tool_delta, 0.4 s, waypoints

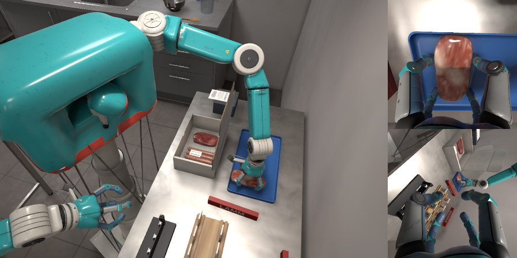R -201 646 324, 64 57 51, 76 -57 -31, 50, tips 0 -32 123, 31 0 123, 0 31 123, -31 0 123. L 223 888 553, -1 100 1, -49 -2 87, 85, tips 0 52 123, 47 0 123, 0 -47 123, -47 0 123. Base. Camera 915, 0 73 68, 100 0 0

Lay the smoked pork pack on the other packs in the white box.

R500500500500500500501t500500500i500500500m500500500r500500500 L456544461499505484485t500494500i490500500m499512499r515500499 B500500500
